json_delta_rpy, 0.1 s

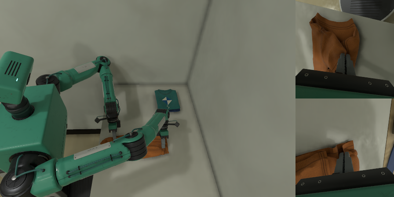R 672 -44 25, -5 -57 -82, -7 -81 58, 2. L 378 72 39, -4 -41 -91, 9 91 -41, 2. Base. Camera 428 -515 1018, 18 66 -73, 97 -22 4

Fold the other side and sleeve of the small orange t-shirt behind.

{"right": {"position": {"x": 0.9, "y": -0.4, "z": -1.1}, "rotation": {"roll": 0.4, "pitch": 0.3, "yaw": 0.0}, "grip": 0.13}, "left": {"position": {"x": 0.1, "y": 0.2, "z": -3.7}, "rotation": {"roll": 0.7, "pitch": -0.1, "yaw": 0.0}, "grip": 0.12}}
